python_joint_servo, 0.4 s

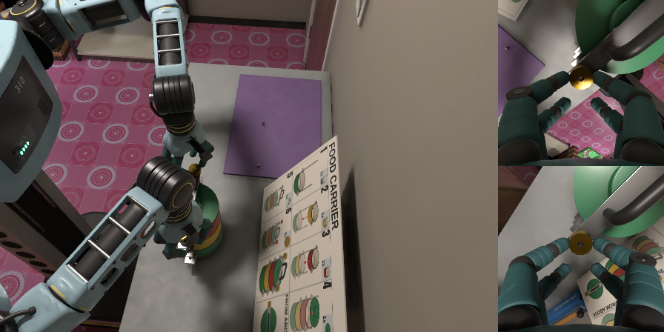R joints 87 46 -80 105 -90 99 -166, 465 -170 197, 0 0 -100, 70 71 0, 26, tips 19 -20 131, 19 21 131, -19 20 131, -19 -21 131. L joints 102 20 -96 96 -79 87 -59, 438 16 197, 0 0 -100, -70 -71 0, 25, tips 19 20 131, 19 -21 131, -19 -21 131, -19 21 131. Torso joints 689. Base. Camera 617 -453 916, -5 55 -83, 100 9 0
right.servo_j([1.525, 0.795, -1.390, 1.827, -1.567, 1.721, -2.900])
right.gripper.move(0.026)
right.move_thumb(0.019, -0.020, 0.131)
right.move_index(0.019, 0.021, 0.131)
right.move_middle(-0.019, 0.020, 0.131)
right.move_ring(-0.019, -0.021, 0.131)
left.servo_j([1.785, 0.350, -1.683, 1.683, -1.377, 1.512, -1.034])
left.gripper.move(0.025)
left.move_thumb(0.019, 0.020, 0.131)
left.move_index(0.019, -0.021, 0.131)
left.move_middle(-0.019, -0.021, 0.131)
left.move_ring(-0.019, 0.021, 0.131)
torso.move(0.689)
base.move(0.000, 0.000, 0.000)

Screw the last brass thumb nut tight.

right.servo_j([1.517, 0.824, -1.384, 1.863, -1.570, 1.712, -2.569])
right.gripper.move(0.006)
right.move_thumb(0.019, -0.005, 0.125)
right.move_index(0.019, -0.002, 0.122)
right.move_middle(-0.019, -0.003, 0.121)
right.move_ring(-0.019, 0.001, 0.122)
left.servo_j([1.767, 0.358, -1.667, 1.675, -1.396, 1.525, -1.374])
left.gripper.move(0.005)
left.move_thumb(0.019, 0.001, 0.123)
left.move_index(0.019, 0.008, 0.118)
left.move_middle(-0.019, 0.007, 0.118)
left.move_ring(-0.019, -0.008, 0.118)
